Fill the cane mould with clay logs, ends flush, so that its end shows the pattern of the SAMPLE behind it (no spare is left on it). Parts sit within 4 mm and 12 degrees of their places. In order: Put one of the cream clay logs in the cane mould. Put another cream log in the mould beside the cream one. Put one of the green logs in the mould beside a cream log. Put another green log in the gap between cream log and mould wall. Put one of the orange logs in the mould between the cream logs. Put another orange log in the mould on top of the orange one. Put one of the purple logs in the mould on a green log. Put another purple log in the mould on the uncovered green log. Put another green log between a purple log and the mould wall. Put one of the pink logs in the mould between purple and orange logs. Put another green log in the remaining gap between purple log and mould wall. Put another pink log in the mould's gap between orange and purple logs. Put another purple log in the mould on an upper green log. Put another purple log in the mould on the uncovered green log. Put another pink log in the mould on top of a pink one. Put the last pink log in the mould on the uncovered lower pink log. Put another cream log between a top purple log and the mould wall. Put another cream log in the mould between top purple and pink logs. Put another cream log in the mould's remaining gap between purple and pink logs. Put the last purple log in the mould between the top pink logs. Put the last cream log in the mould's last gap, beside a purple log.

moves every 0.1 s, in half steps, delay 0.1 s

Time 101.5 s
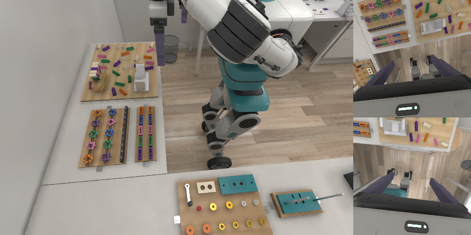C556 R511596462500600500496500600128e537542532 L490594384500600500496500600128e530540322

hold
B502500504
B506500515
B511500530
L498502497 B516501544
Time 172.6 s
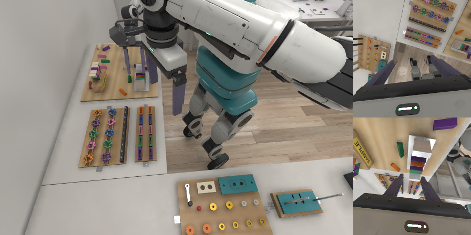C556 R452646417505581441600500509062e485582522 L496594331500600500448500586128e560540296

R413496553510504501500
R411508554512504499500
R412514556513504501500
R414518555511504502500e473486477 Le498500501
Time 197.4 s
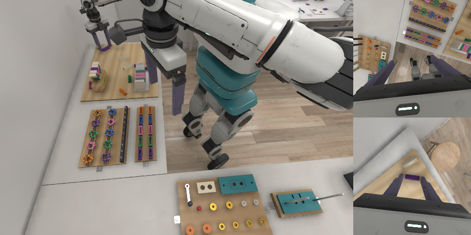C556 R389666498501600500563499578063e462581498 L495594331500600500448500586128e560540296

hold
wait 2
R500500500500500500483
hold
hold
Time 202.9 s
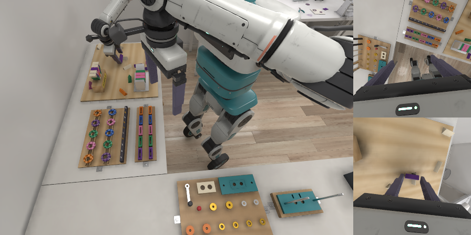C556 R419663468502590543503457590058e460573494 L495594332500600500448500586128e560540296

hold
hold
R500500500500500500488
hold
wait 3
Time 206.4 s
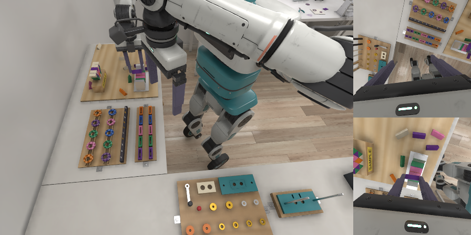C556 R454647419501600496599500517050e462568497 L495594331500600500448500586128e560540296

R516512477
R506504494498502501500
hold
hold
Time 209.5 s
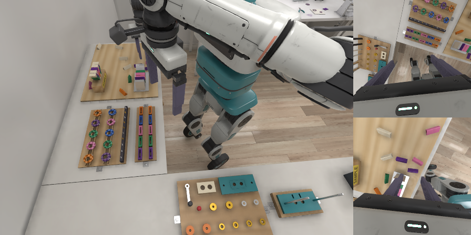C556 R464649450500600499595500532062e486582523 L495594331500600500448500586128e560540296

R498546501
R500518500
hold
hold
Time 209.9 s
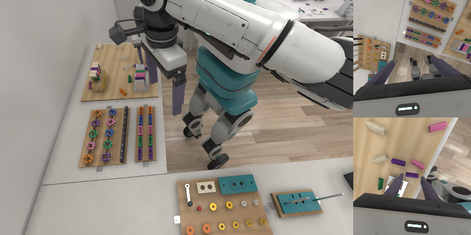C556 R464659451500600500594500533062e486583523 L495594331500600500448500586128e560540296

R499500498
R497512499
R498534501
R500540500
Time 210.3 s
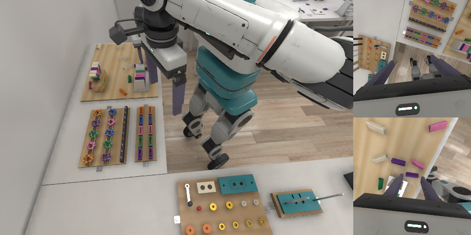C556 R464660451500600500594500533062e486583523 L495594331500600500448500586128e560540296

R500532500
R500518500
hold
hold
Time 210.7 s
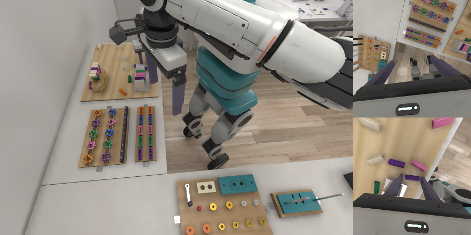C556 R464667451500600500594500533062e484582522 L495594331500600500448500586128e560540296

hold
R500500500500500500484
hold
hold
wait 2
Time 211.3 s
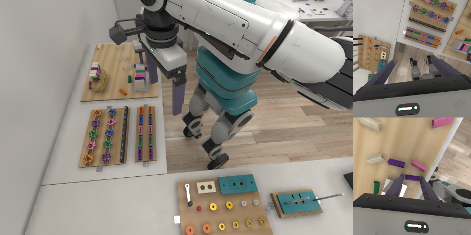C556 R464667451500600500594500533050e484583522 L495594331500600500448500586128e560540296

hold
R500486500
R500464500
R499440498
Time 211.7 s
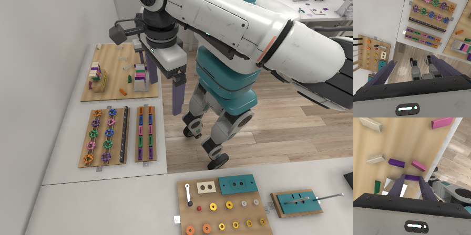C556 R464665451500600500594500533050e485583522 L495594331500600500448500586128e560540296

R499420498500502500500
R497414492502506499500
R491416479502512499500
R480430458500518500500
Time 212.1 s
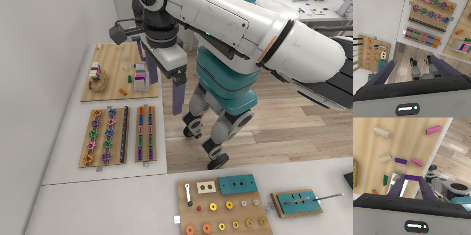C556 R464648450500600500595500530050e486582523 L495594331500600500448500586128e560540296

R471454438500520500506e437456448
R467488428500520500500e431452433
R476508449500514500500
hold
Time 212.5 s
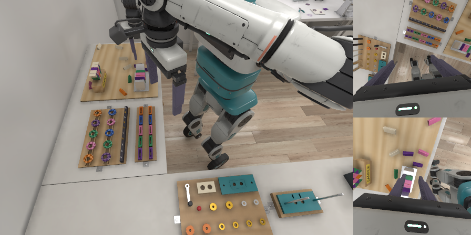C556 R458640437500600501599500516046e473573512 L495594331500600500448500586128e560540296

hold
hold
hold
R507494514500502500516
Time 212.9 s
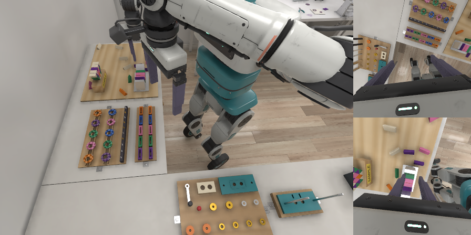C556 R458641436500600500599500515046e471572510 L495594331500600500448500586128e560540296

R515492533
R522512548500504500500
R524538554500506500500
R517562539500506500500
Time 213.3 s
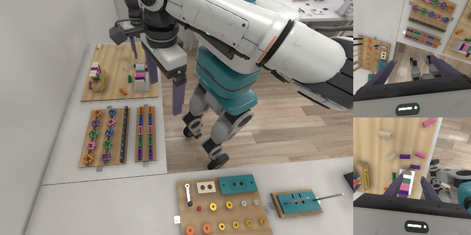C556 R461643444500600500599500512062e477576516 L495594331500600500448500586128e560540296

R508574519
R503568505
R501552502
R500528500
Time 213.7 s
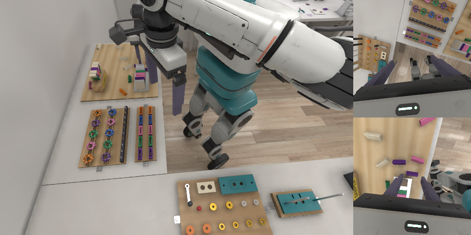C556 R463657448500600500599500510062e482581520 L495594331500600500448500586128e560540296

R500508500
hold
R500500500
R500504500
R500522500500502500500
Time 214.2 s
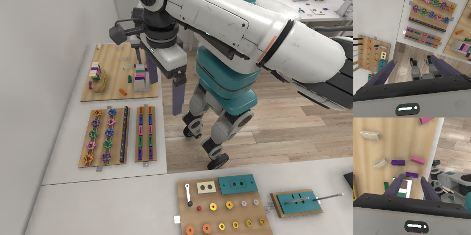C556 R463659448500600500599500510062e482581520 L495594331500600500448500586128e560540296

R499540498
R499536498
R498524501
R500512500
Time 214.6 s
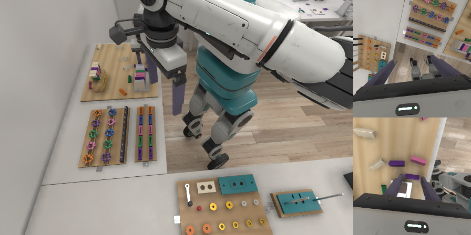C556 R463665448500600500600500509062e480581519 L495594331500600500448500586128e560540296

R500504500
hold
hold
R500498500500500500484
hold
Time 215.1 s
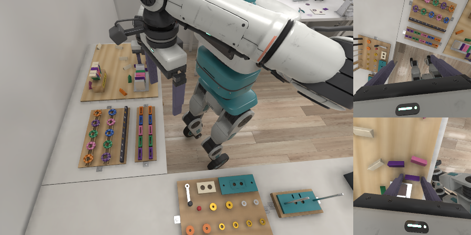C556 R463668448500600500600500509062e480581519 L495594331500600500448500586128e560540296

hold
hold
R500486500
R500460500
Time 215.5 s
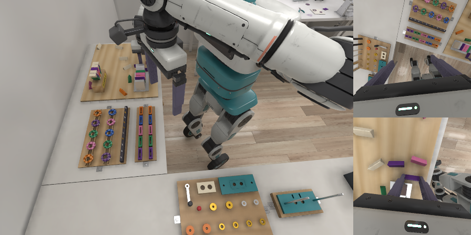C556 R463667448500600500600500509050e480581519 L495594331500600500448500586128e560540296

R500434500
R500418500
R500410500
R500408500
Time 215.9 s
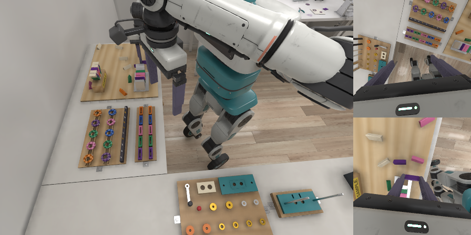C556 R463654448499600500600501509050e482581520 L495594331500600500448500586128e560540296

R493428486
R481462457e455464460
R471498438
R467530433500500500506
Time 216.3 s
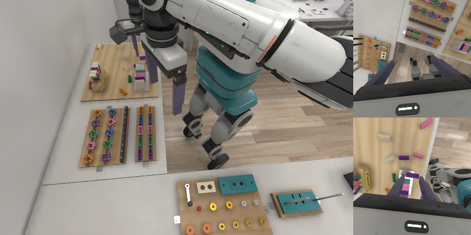C556 R460639442500600500600500509047e478576517 L495594331500600500448500586128e560540296

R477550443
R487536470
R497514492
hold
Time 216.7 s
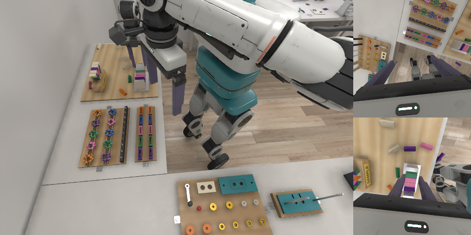C556 R456647432500600501600500510046e468572506 L495594331500600500448500586128e560540296

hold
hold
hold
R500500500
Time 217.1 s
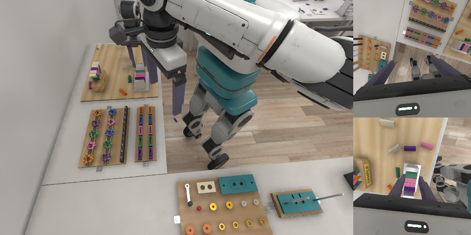C556 R456647432500600500600500510046e468572506 L495594331500600500448500586128e560540296

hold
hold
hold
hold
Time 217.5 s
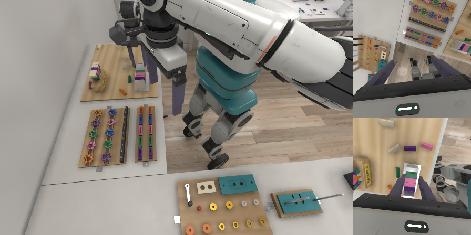C556 R456647432500600500600500510046e468572506 L495594331500600500448500586128e560540296

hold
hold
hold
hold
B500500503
